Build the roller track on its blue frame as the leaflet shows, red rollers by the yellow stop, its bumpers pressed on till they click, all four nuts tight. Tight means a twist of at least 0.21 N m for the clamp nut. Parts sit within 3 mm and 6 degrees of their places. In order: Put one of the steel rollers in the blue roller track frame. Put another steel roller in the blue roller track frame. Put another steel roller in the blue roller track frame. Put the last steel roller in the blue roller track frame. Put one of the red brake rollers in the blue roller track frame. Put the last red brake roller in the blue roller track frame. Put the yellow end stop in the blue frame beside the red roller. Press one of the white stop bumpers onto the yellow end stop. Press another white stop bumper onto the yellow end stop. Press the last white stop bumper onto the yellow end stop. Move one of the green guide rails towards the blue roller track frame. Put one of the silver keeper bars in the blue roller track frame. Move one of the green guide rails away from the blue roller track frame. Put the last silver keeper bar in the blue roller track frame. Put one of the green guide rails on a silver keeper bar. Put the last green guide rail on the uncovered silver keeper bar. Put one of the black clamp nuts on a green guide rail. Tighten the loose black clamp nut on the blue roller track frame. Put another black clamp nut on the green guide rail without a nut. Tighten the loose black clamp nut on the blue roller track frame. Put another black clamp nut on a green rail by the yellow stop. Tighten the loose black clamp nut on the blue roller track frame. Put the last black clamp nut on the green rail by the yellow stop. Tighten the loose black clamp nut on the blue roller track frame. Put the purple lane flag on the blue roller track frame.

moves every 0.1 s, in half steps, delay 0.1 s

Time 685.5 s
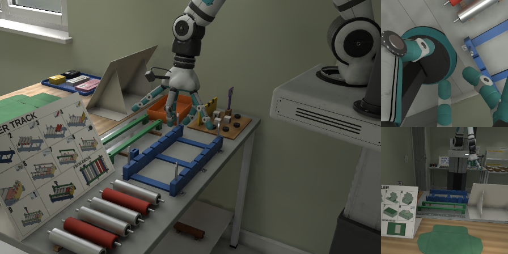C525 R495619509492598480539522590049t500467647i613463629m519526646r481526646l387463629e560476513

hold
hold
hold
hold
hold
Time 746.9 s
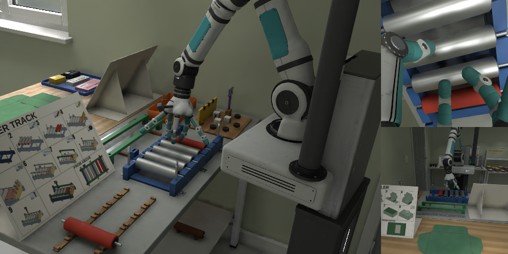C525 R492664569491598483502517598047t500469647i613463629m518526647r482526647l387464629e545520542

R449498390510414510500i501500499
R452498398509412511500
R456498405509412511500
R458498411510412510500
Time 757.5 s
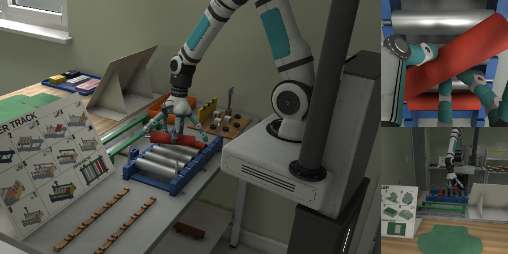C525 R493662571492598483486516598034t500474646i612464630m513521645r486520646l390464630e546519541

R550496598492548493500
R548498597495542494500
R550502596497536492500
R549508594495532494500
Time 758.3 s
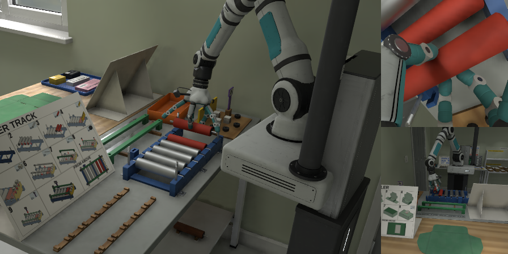C525 R511668609490597479539523589034t500474646i612464630m512521645r487520646l390464630e551529563

R502514503
hold
hold
hold
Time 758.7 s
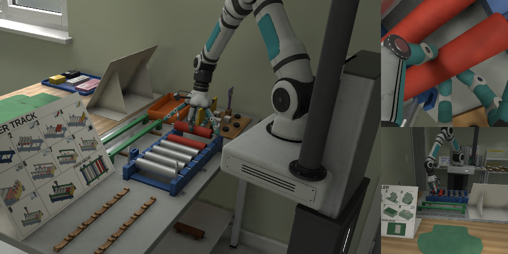C525 R511671610491597480541522588034t500474646i612464630m512521645r487520646l390464630e550531566

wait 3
R502498499
hold
hold
R502498499
hold
R502500499
R503506498500498503500
R503516498
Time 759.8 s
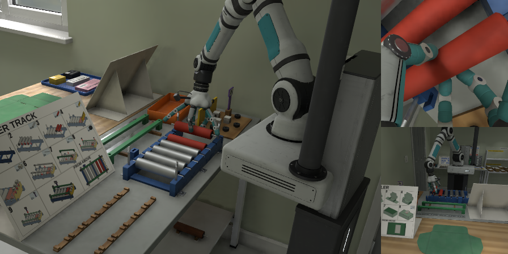C525 R511671610491598480541522588034t500474646i612464630m512521645r487520646l390464630e550532566

R503524498501498502500
R502528499
R502526499
R500522500
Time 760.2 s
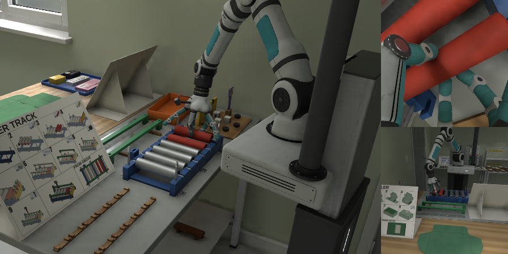C525 R512675610490597480540522589034t500474646i612464630m512521645r487520646l390464630e548534568

R502512499
hold
hold
R502500499t500523487m491482490r510481489l499500499
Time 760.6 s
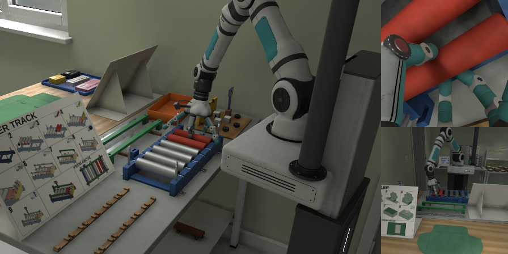C525 R511680610490597480540522589034t500474646i612464630m512521645r487520646l390464631e548536570

Rt500508496m497493497r503493497
Rt500499500m501500500r500500501l499500500
R502500499500502500500r500501500l499500500
Rm501501500r499501500
R502498499500500500500t500500499l501500500
R502486499t500498500m501502500r498502500l501500500
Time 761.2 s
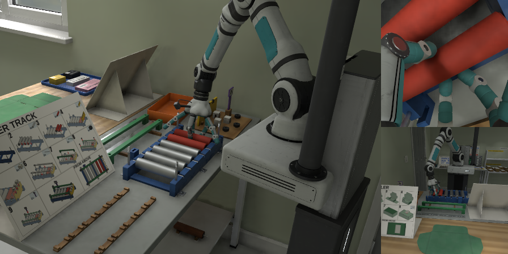C525 R512680610490597480540522589038t500471646i612464630m513522646r486522646l389464630e548536570

R502472499500498500500m501502500
R502452499501496502500t500499500
R502434503503490500500m503502500r498502500l498499499
R505412519504480502500m503501500r498502500
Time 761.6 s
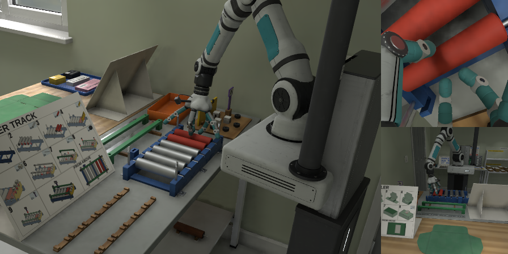C525 R512672610490598480538522590042t500470646i612464630m514524646r484524646l391464631e549533567

R509402541507470505500t500499500i501500499m503501500r498501500l498499499
R518408568509454505500t500499501m502501501l499500500
R523426591512438506500l499500500
R525450605514426504500
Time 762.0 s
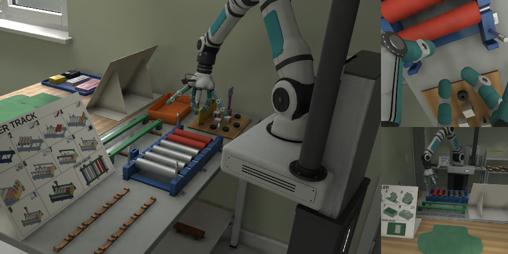C525 R514653621492598484511517598046t500469646i612464629m517525646r482525646l387463629e555526561

R527470609517420505500m501500500r499501500
R526484607515416503500
R527492606514416502500
R528502613516418500500
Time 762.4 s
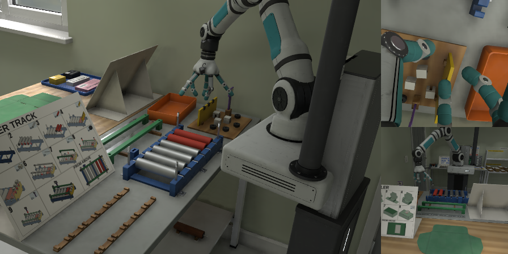C525 R519647645496599491452507588047t500469647i613464629m518526647r482526646l387463629e556531569

R529510617514424499500
R529524617512438499500
R525538610509452498500
R519558576506468498500
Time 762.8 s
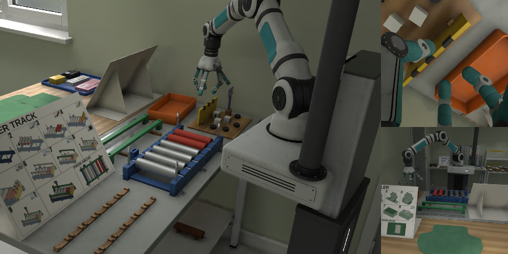C525 R525651670499600497415501553047t500469647i613464629m519526647r482526646l387463629e555544581

R509568541504480499500
R504556515
R501536502
R500516497
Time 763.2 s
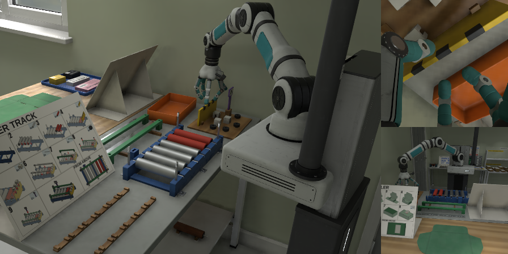C525 R527663679500600499409501542047t500469647i613464629m519526647r482526646l387463629e555558590

hold
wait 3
Rt500504500m498497500r501498500
R500498497t500507500m496494500r503495500
R500504497t500510500m494492500r505492500
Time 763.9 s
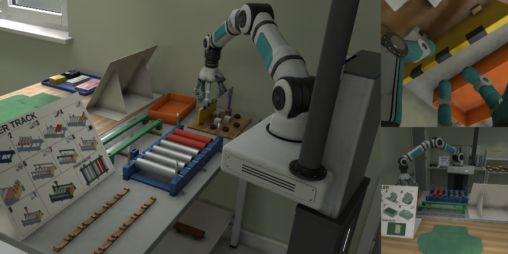C525 R527665679500600500409500542046t500469647i613464629m518525647r482526646l387463629e555559591

R502512499t500505500m494492500r507491500
R502522499t500505500m497496500r503496500
R502526496t500504500m497496500r503496500
R502522496t500505498i499500501m498497498r501498498
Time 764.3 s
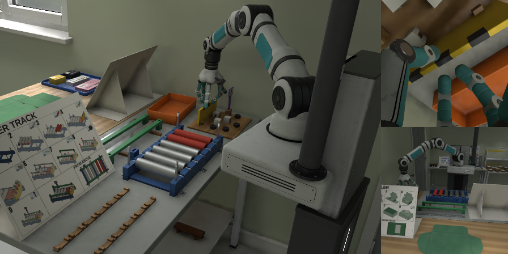C525 R527668679500600500409500542027t500478647i613464629m512517647r487518647l387463629e555561591

R500516497t500511494i497500502m494492495r506492495l503501502
Rt500501500i500499500m500499500r500500501l500501500
Rt500504499i499500502m498497499r502497499l501500500
Rt500506497i497501503m496494497r504495497l505502504
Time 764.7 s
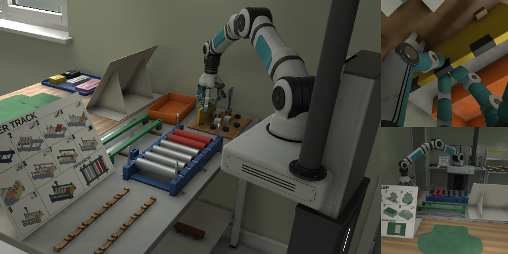C525 R527672679500600500409500542013t500487643i611464630m509512644r491513644l389464631e554563592

Rt500496501i501500500m502502501r499501501l499499499
R502498499t500496503m502503502
Rt500494503r499501503
Rt500497502m501502502
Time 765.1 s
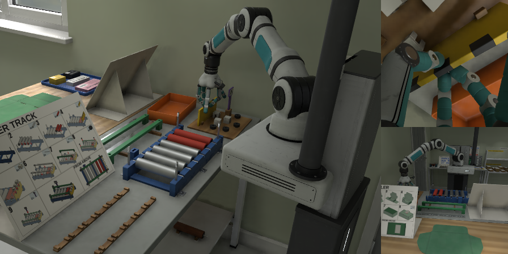C525 R527672679500600500409500542013t500486644i609465633m508511644r491512644l390464631e554563592

Rr502497501l499500499
Rt500499500r503496500
Rr503496500
Rr504495500
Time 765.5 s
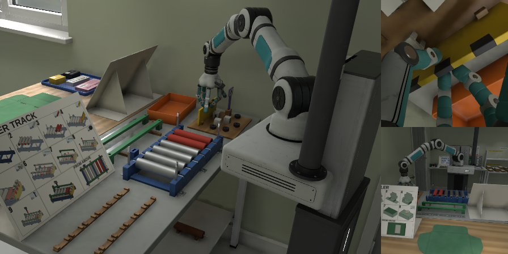C525 R527672679500600500409500542018t500482647i611464631m511514647r491512647l388463629e554563592

Rr503496500
Rr504495500
Rm499499499r504495502
Rt500504498i506498494m497496497r505494499l501500500
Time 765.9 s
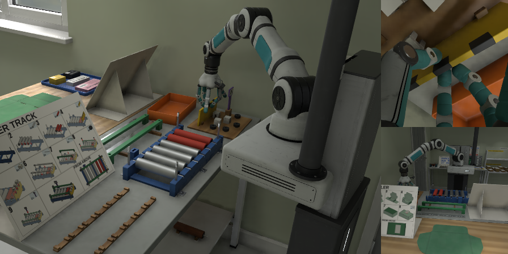C525 R527672679500600500409500542014t500481646i611464631m511514647r495507647l387463629e554563592

Rm497496498
hold
Rr502497498
hold
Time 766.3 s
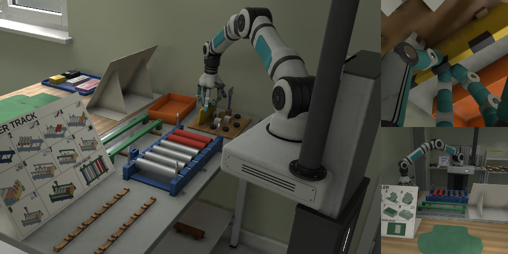C525 R527672679500600500409500542009t500483645i616462626m509512646r497504649l389464629e554563592

hold
hold
Rr502496498
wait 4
R500496497
hold
hold
R500484497
R500472497
R500456497
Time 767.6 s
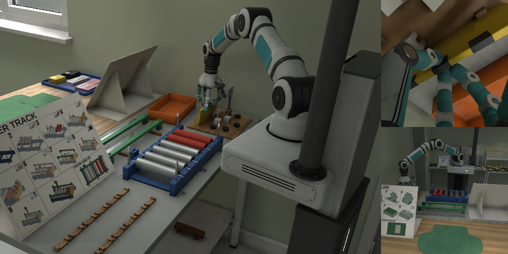C525 R527671679500600499409500542009t500483645i617462625m509512646r497504649l389464629e554562592

R499448493500498500500
R497444477498488501500
R494448457497476502500
R491462441495464504500
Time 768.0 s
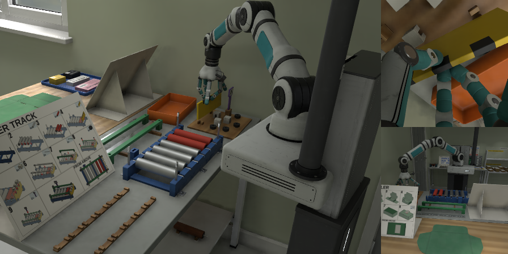C525 R526662677500600499408500539008t500483645i617462625m508511646r496504649l389464629e555556589

R491478433494454505500
R492490438494450505500
R492494448494450505500
R494498454492452506500
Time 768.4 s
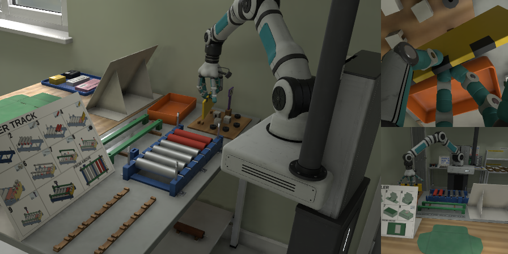C525 R525656664497600495400498508008t500483645i617462625m508511645r496504649l389464629e556545582

R494498457493452508500
R495498458495452509500
R496496460495452509500
R495496461495452509500
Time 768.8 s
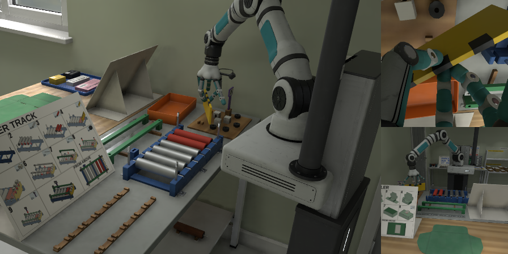C525 R523657655495599489404492472008t500483645i617462625m508511645r496504649l389464629e556541579

R493498459495452509500
R494498457496452511500
R494496454497452512500
R495496448497452512500
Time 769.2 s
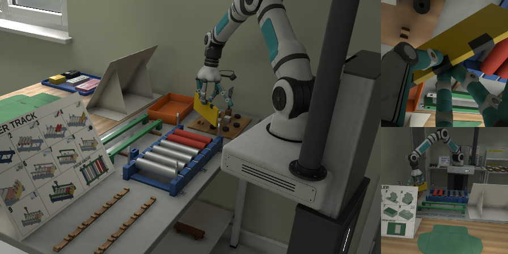C525 R522657646493598484421484441008t500483645i617462625m508511645r496504649l389464629e556538576

R493498442497452512500
R490500432497456512500
R490500429499464511500
R495504445498476507500
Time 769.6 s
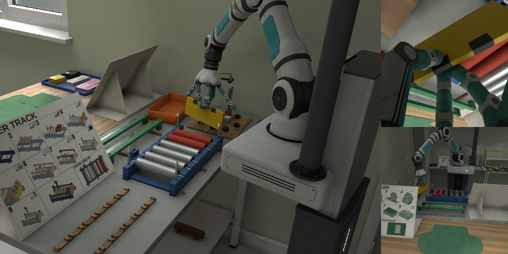C525 R520657634490597479448477418008t500483645i617462625m508511645r496504649l389464629e556534572

R497508467498486504500
R499508486
hold
R502498499
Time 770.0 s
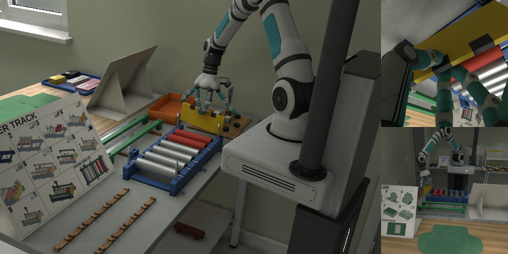C525 R519658626489597476459474412008t500483645i617462625m508511645r496504649l389464629e556531569

hold
hold
R500496500498498501500
R500496500496496501500
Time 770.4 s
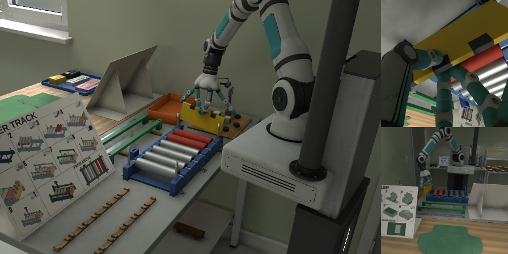C525 R519658625489597476459474413008t500483645i617462625m508511645r496504649l389464629e556531569

R502496499491494502500
R502496499488492501500
R502500499484490502500
R500502500484488502500
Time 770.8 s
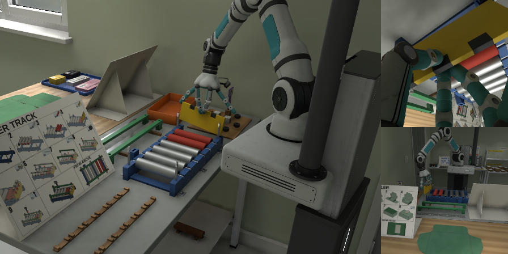C525 R519658625490595470463469412008t500483645i617462625m508511645r496504649l389464629e556534571

R500506500484490502500
R500506500484490502500
R502506499488492501500
R502502499494496502500
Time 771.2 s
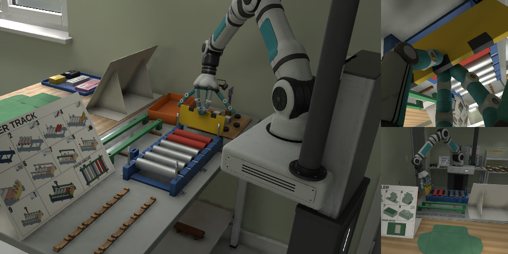C525 R519659625491591460470459414008t500483645i617462625m508511645r496504649l389464629e554540577

hold
hold
hold
hold
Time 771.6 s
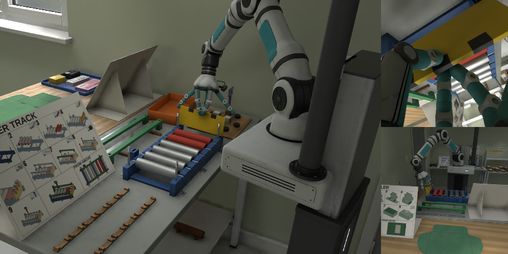C525 R519660625491589456473455415008t500483645i617462625m508511645r496504649l389464629e554541578

hold
hold
R498498494499496496500
R495500491497494492500
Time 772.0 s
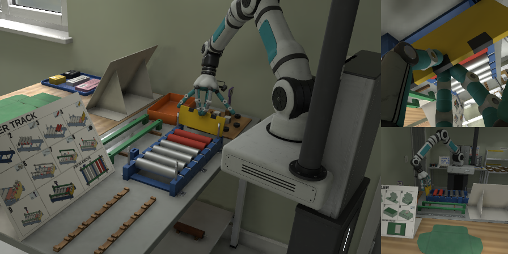C525 R519660625491589456473455415008t500483645i617462625m508511645r496504649l389464629e554541578

R497500492
R499498496498498497500
hold
R502496499500500500500
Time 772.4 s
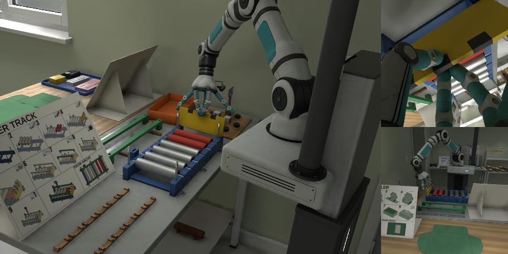C525 R518660624496589454473455415008t500483645i617462625m508511645r496504649l389464629e552542579

hold
hold
hold
hold
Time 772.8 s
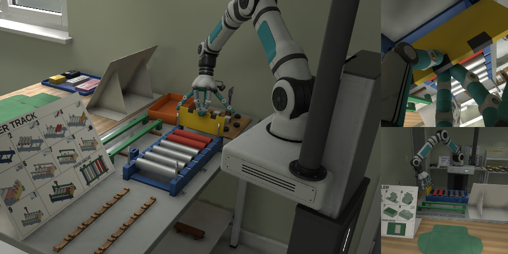C525 R518660624496588454473454415008t500483645i617462625m508511645r496504649l389464629e552542579

hold
R500500497
hold
hold
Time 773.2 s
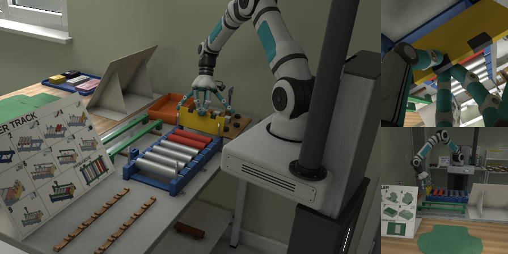C525 R518660624496589454473454415008t500483645i617462625m508511645r496504649l389464629e552542579

hold
R502498499
R502500499
hold
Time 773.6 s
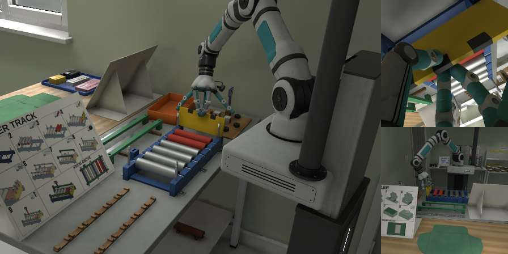C525 R518660624496589454473454415008t500483645i617462625m508511645r496504649l389464629e552542579

hold
R503498500
R502500503
hold
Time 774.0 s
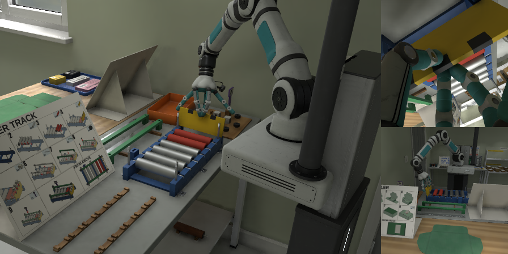C525 R518661624496589454473454415008t500483645i617462625m508511645r496504649l389464629e552543579

R502502499
R502502496
R502502496
R500500497
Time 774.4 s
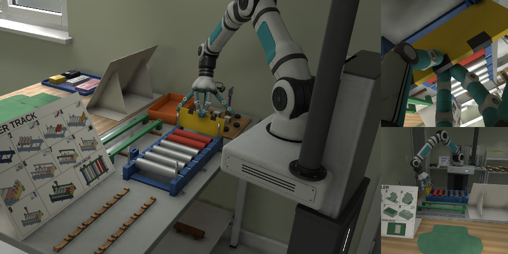C525 R518662625496588454473454415008t500483645i617462625m508511645r496504649l389464629e552543579

hold
hold
hold
hold
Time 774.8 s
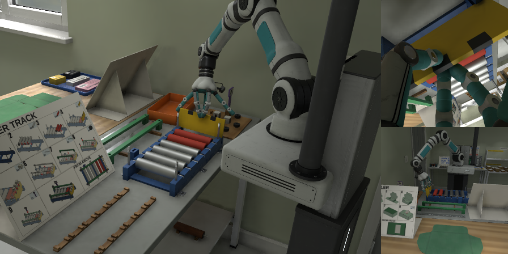C525 R518662624496589454473454415008t500483645i617462625m508511645r496504649l389464629e552543579

R499498496503500500500
R498500494508500497500
R497500490512500493500
R494502487517500492500
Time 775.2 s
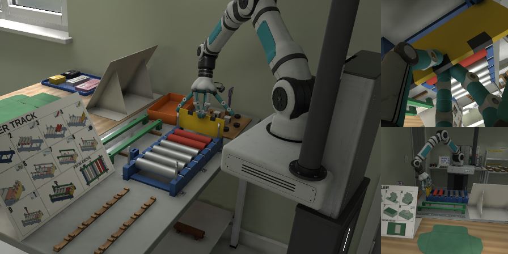C525 R518662624497590456473457414008t500483645i617462625m508511645r496504649l389464629e552542578

R493502485518500491500
R494504487517500492500
R498510491509500495500
R499518496503500498500
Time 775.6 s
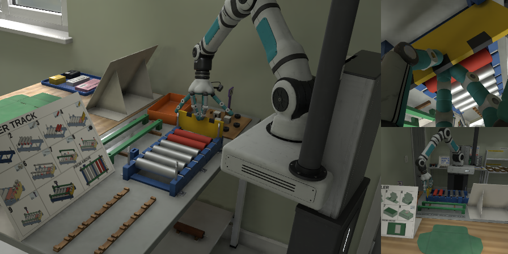C525 R517664621503595468470470409008t500483645i617462625m508511645r496504649l389464629e550538573

R502520499
R502516499
R502508499
R502502499
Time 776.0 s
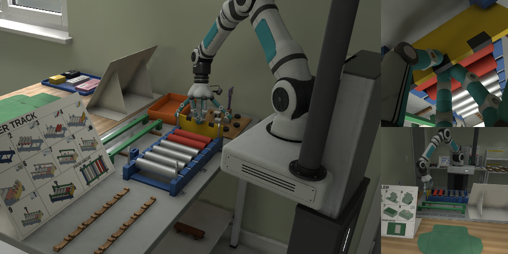C525 R517668621504595468470471409008t500483645i617462625m508511645r496504649l389464629e549539574

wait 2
Rt500501500r501498499
Rt500499500m500499500r501500500
Rm500501500r499501499
Rt500499500m501501500r499501498
Rt500499500m501502500r498502498
R502496499t500498500
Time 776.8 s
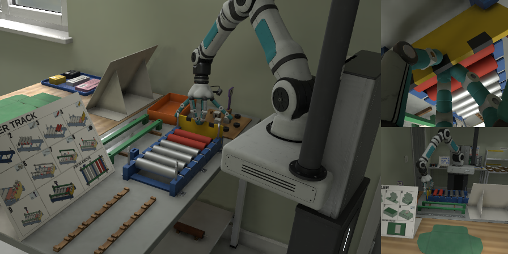C525 R517668621504595468470471409010t500482646i617462625m509512646r496505648l389464629e549540574

R502486499t500495500m503504500r496506499
R503472500t500491501i498501502m505507501r493510500l499500500
R509456511503500500500t500488501i497501503m507510501r490515500
R518450529t500490501i497501503m506509501r490515501
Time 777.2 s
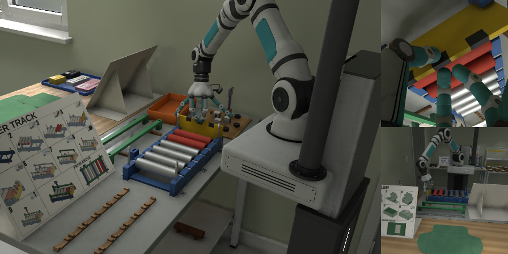C525 R517665622504595468470471409020t500477646i617462625m511515646r493509646l388463629e549538573

R534460562508500501500r493511500
R550480593514500502500t500499500
R563496609522500503500t500501500i499500501
R564508610527500502500t500502500
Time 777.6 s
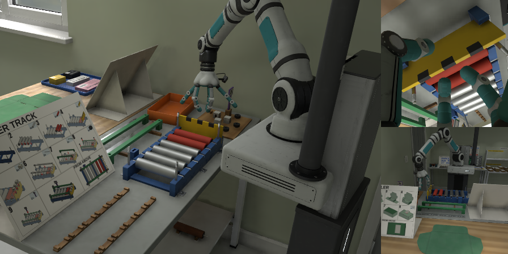C525 R523658634503597474470476408044t500468647i614463628m517524647r483523646l388463629e554537575

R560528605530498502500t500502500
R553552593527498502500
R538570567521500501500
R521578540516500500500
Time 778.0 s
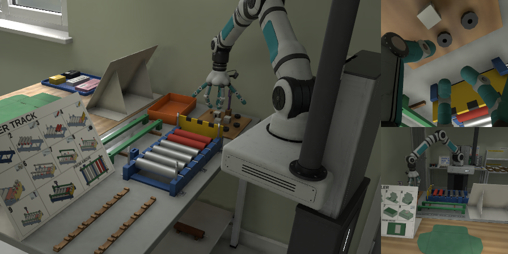C525 R536664658501600492471493405044t500470647i613463629m517524647r483524646l388463629e559543582

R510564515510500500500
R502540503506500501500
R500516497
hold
